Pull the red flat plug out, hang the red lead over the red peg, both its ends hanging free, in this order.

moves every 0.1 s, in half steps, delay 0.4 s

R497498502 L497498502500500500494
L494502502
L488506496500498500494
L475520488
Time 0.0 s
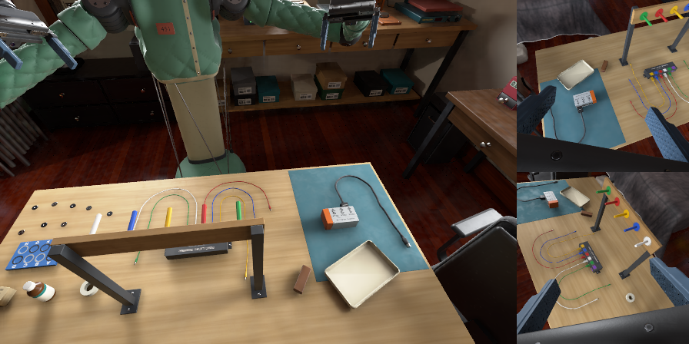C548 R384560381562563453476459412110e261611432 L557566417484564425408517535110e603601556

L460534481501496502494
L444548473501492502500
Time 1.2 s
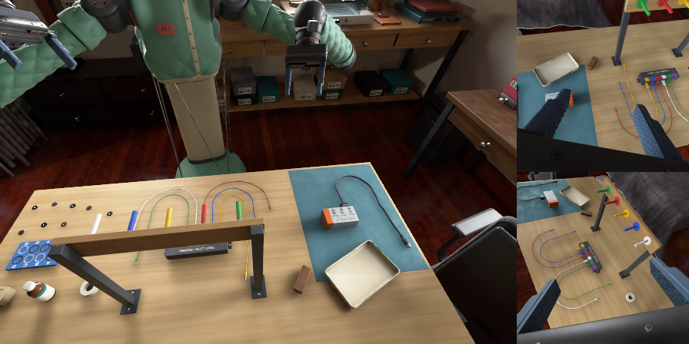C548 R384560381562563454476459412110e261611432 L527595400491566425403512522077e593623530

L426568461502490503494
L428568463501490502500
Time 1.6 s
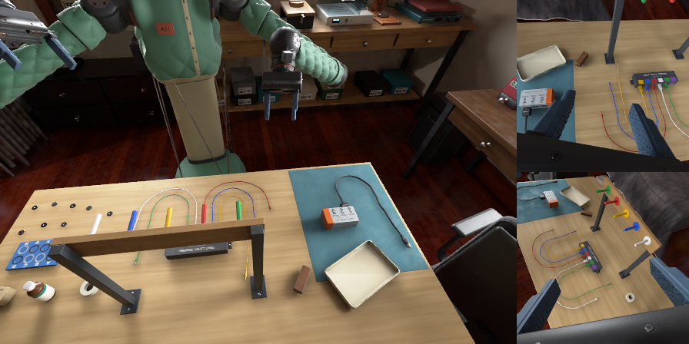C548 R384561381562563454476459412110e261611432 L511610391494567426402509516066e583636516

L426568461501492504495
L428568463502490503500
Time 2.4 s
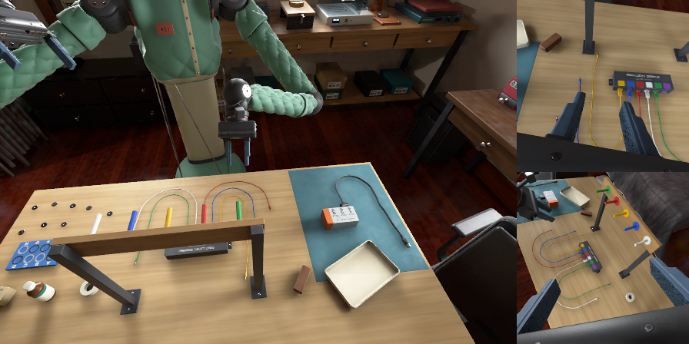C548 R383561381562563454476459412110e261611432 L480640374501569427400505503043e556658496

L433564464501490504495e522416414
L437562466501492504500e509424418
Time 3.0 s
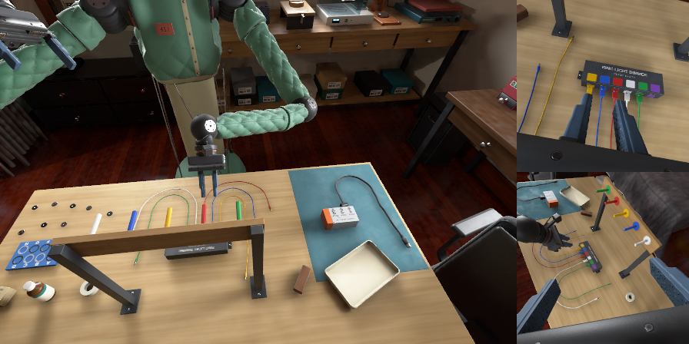C548 R383561381562563454476459412110e262611432 L457662362507570429400502492027e549650478

L497502500e495496489
hold
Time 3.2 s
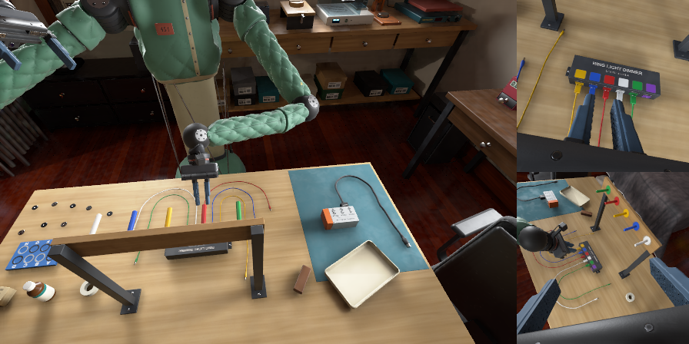C548 R383561381562563454476459412110e262611432 L452667359507570429400501490021e549645472

hold
hold
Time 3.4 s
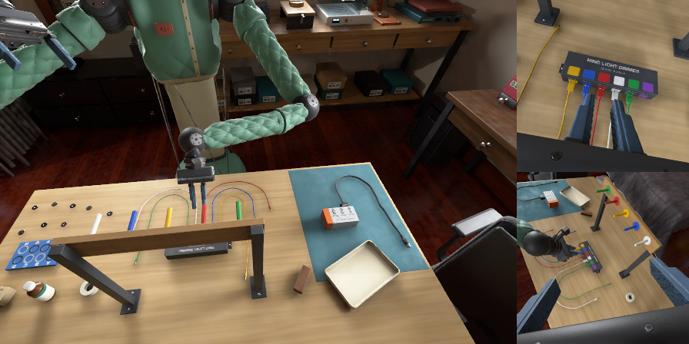C548 R383561381562563454476459412110e262611432 L450668358508570429401501489021e548644470

hold
hold
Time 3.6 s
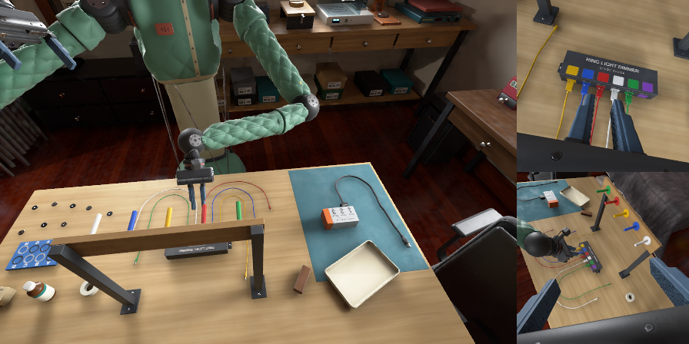C548 R383561381562563454476459412110e262611432 L450668358508570429401500489021e548644470

L501494504
hold
L502494503
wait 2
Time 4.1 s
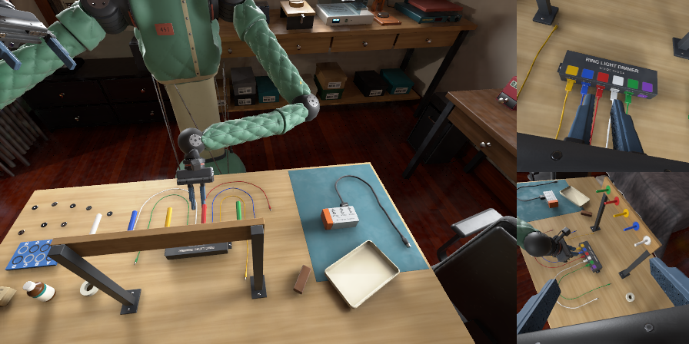C548 R383561381562563454476459412110e262611432 L450668358508570429401501490021e548644469

L502506499
L501516492e494498495
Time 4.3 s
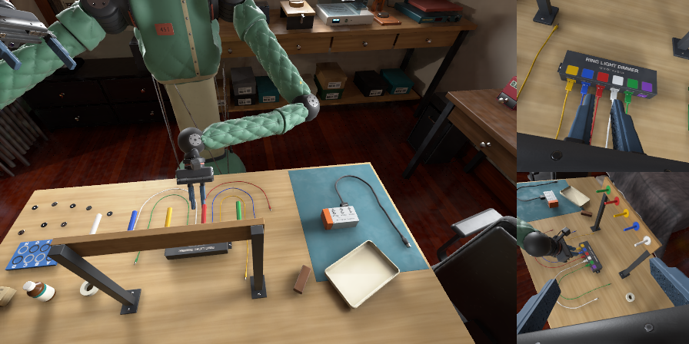C548 R383561381562563454476459412110e262611432 L450668358508570429401501490021e548644469

L503534481e495490486
L505548472e495484482
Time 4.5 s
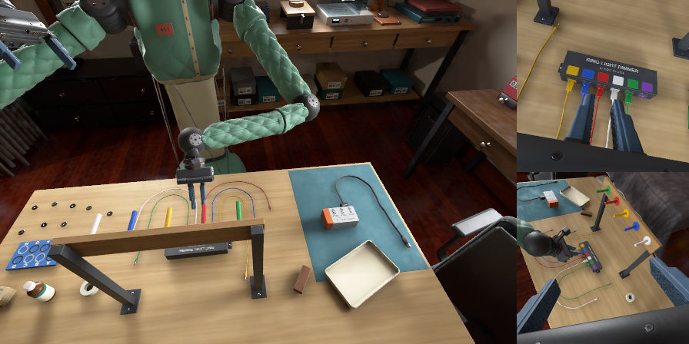C548 R383561381562563454476459412110e262611432 L450668358508570429401501490021e548643470

L508560465e492484479
L506564464e489480474
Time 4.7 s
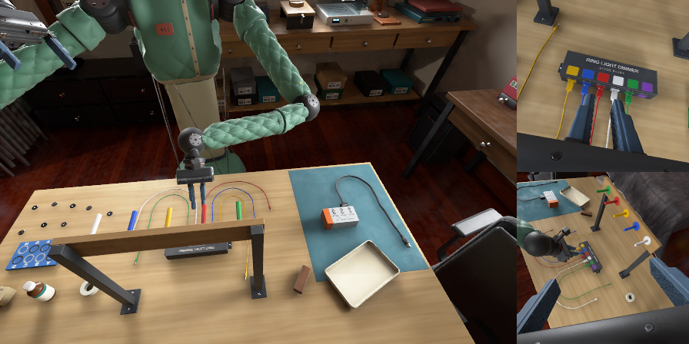C548 R383561381562563454476459412110e262611432 L450669358508571430401500490021e548644469

L506560467e487484475
L504546475e487486478
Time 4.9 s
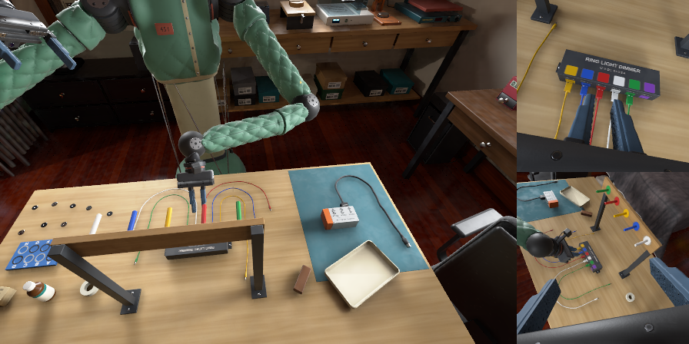C548 R383561381562563454476459412110e262611432 L450673355508570429401501490021e548642468

L502532486e489490484
L501518492e491494487
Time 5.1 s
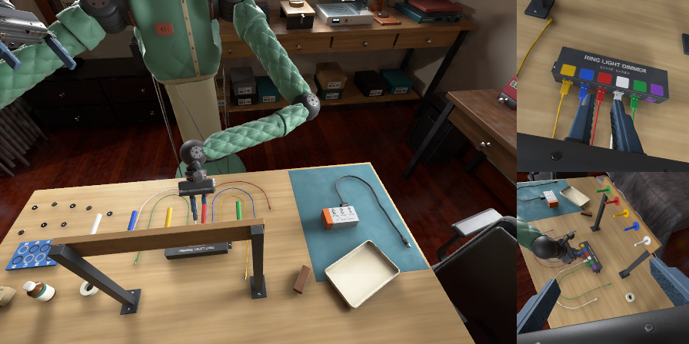C548 R383561381562563454476459412110e262611432 L451680351508570430401501489021e547640466

L500508497e491498491
hold
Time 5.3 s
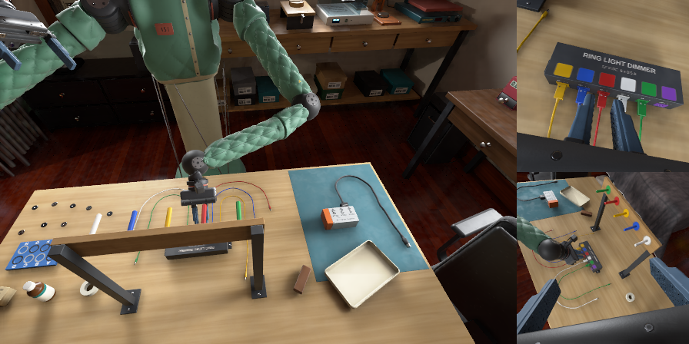C548 R383561381562563454476459412110e262611432 L452686348508570429401501489021e547638464

hold
L502498503500500500479
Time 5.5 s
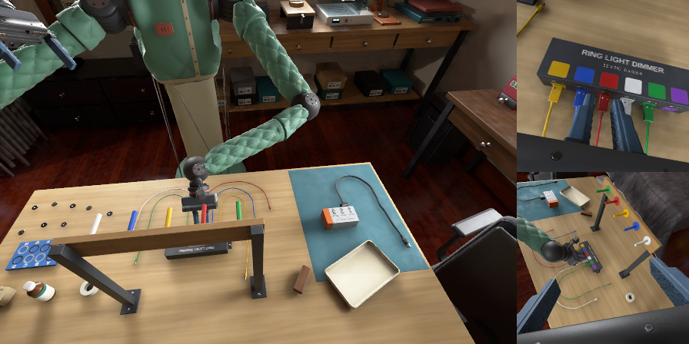C548 R383561381562563454476459412110e262611432 L452690346508570429401501489021e546637463

hold
hold
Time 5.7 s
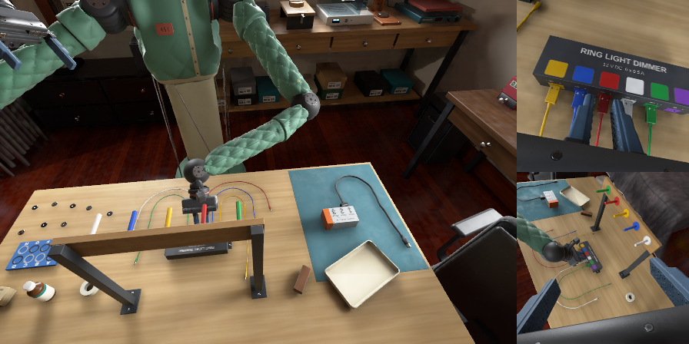C548 R383561381562563454476459412110e262611432 L452691346508570429401500490021e546637462

hold
hold
hold
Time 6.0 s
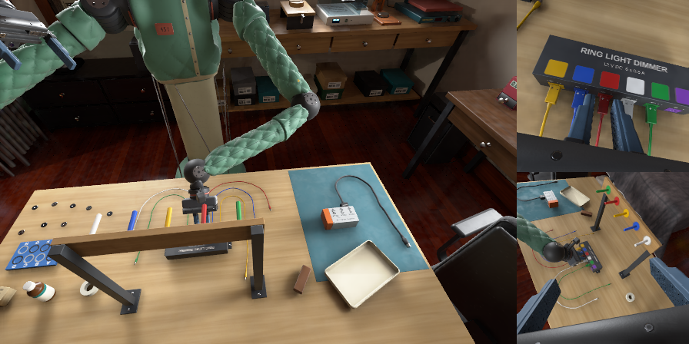C548 R383561381562563454476459412110e262611432 L452691346508570429401501490021e546637462

hold
hold
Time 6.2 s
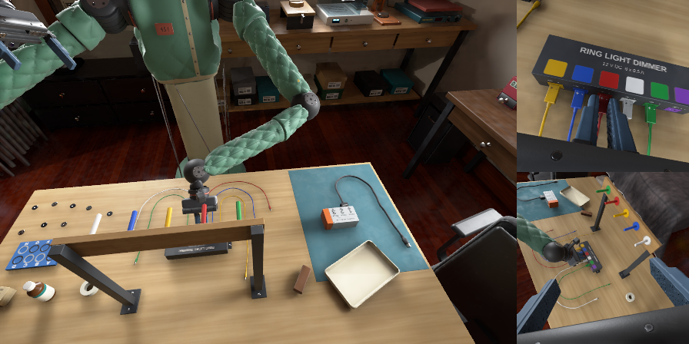C548 R383561381562563454476459412110e262611432 L451691346508570429401500490011e546637462

L501496509
L501496516e501494494
L500498524e505486494
L499500527e505484494
L500502524e503484490
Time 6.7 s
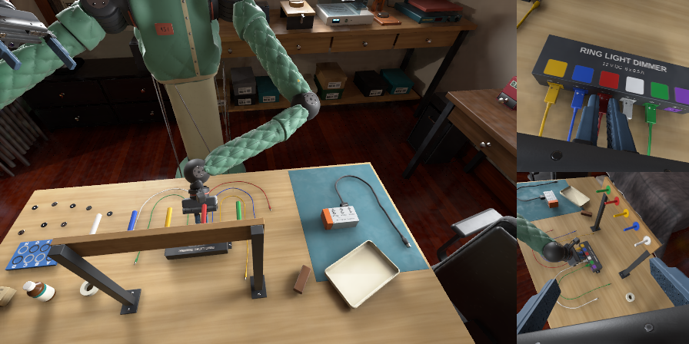C548 R383561381562563454476459412110e262611432 L451691346507570429401500490011e546637463

L498502518500500500510e500486490
L500502510e497492492
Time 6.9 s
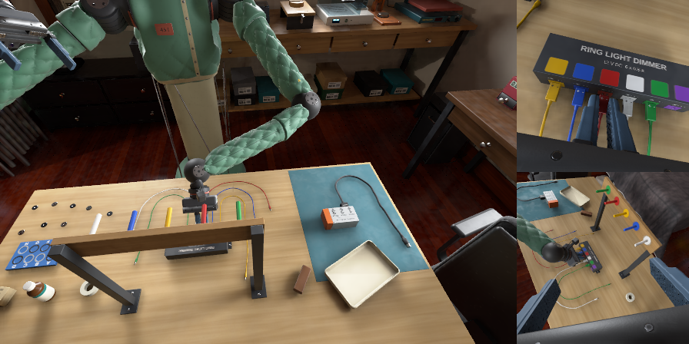C548 R383561381562563454476459412110e262611432 L451691348507570429401500490011e548636463

L499500506
hold
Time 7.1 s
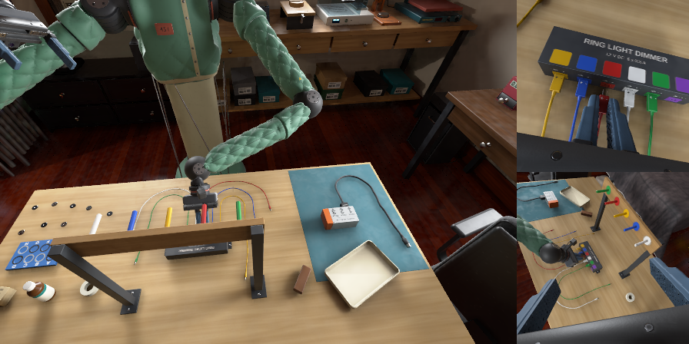C548 R384560381562563454476459412110e262611432 L451691350508570429401500489011e549634462

hold
hold
